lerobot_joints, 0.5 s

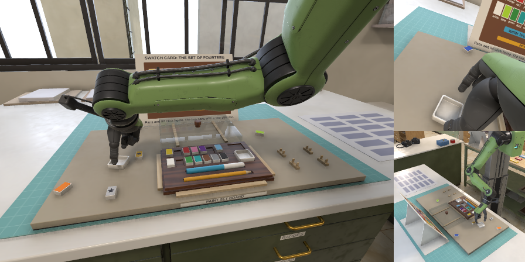R joints -9 41 96 -78 104, 406 -498 63, 25 -2 -97, 1 -100 2, 34, tips 15 13 125, 15 81 125, 6 43 74, -10 40 66. Torso joints 874. Camera 202 -69 337, 1 -90 -44, -100 -1 1
{"j1.pos": -8.7, "j2.pos": 40.7, "j3.pos": 96.2, "j4.pos": -77.9, "j5.pos": 104.1, "grip.pos": 36, "thumb_x.pos": 15.0, "thumb_y.pos": 13.0, "thumb_z.pos": 124.7, "index_x.pos": 15.3, "index_y.pos": 80.8, "index_z.pos": 125.2, "middle_x.pos": 6.5, "middle_y.pos": 43.3, "middle_z.pos": 73.7, "ring_x.pos": -9.8, "ring_y.pos": 40.3, "ring_z.pos": 66.1, "t1.pos": 873.8}

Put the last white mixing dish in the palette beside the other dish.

{"j1.pos": -1.8, "j2.pos": 36.6, "j3.pos": 87.6, "j4.pos": -79.9, "j5.pos": 97.0, "grip.pos": 36, "thumb_x.pos": 15.0, "thumb_y.pos": 12.8, "thumb_z.pos": 124.7, "index_x.pos": 15.3, "index_y.pos": 81.0, "index_z.pos": 125.2, "middle_x.pos": 6.5, "middle_y.pos": 43.2, "middle_z.pos": 73.5, "ring_x.pos": -9.8, "ring_y.pos": 40.2, "ring_z.pos": 65.3, "t1.pos": 873.8}
